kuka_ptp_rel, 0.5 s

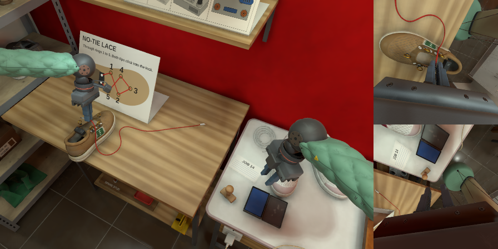R joints 106 81 -114 122 -78 78 102, 570 -431 196, -11 24 -97, -90 -44 0, 24. L joints 100 47 -116 103 109 -83 -42, 697 255 135, -37 1 -93, -93 3 37, 6. Torso joints 665. Base. Camera 151 -287 928, 60 16 -79, 24 -97 -1

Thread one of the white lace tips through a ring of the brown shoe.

L: PTP_REL {A1 -1.07, A2 0.08, A3 -0.31, A4 0.33, A5 -1.01, A6 0.95, A7 0.04}
L: GRIP(6.2)
